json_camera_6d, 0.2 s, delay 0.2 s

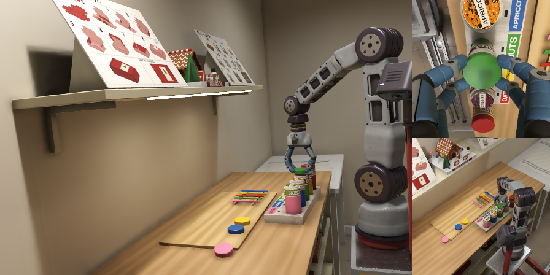R 372 123 1460, 9 99 10, -90 4 43, 37, tips 20 -25 146, 18 28 146, -18 28 146, -18 -25 146. Base. Camera 467, -9 -99 -11
{"arm": {"position": [0.372, 0.123, 1.460], "rotation": [-0.417, 0.131, -0.899, -0.904, 0.039, 0.425], "gripper": 0.037, "thumb": [0.020, -0.025, 0.146], "index": [0.018, 0.028, 0.146], "middle": [-0.018, 0.028, 0.146], "ring": [-0.018, -0.025, 0.146]}, "base": [0.000, 0.000, 0.000]}

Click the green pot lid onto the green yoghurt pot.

{"arm": {"position": [0.373, 0.138, 1.461], "rotation": [-0.425, 0.131, -0.896, -0.901, 0.037, 0.433], "gripper": 0.022, "thumb": [0.019, 0.005, 0.132], "index": [0.019, -0.015, 0.125], "middle": [-0.017, -0.014, 0.125], "ring": [-0.017, 0.016, 0.125]}, "base": [0.000, 0.000, 0.000]}
